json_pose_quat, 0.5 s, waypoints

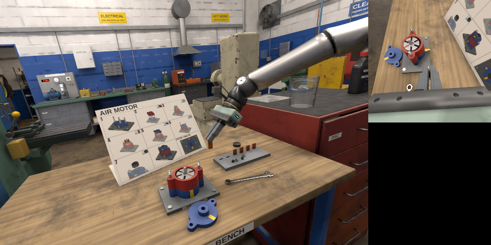R 477 -432 141, 69 16 -71, 23 -97 0, 4. Base. Camera 623 102 377, -11 -95 -29, -98 15 -11
{"arm": {"position": [0.477, -0.432, 0.141], "rotation": [0.045, -0.917, -0.107, -0.381], "gripper": 0.004}, "base": [0.000, 0.000, 0.000]}

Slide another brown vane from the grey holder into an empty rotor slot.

{"arm": {"position": [0.594, -0.348, 0.145], "rotation": [0.043, -0.917, -0.107, -0.382], "gripper": 0.000}}
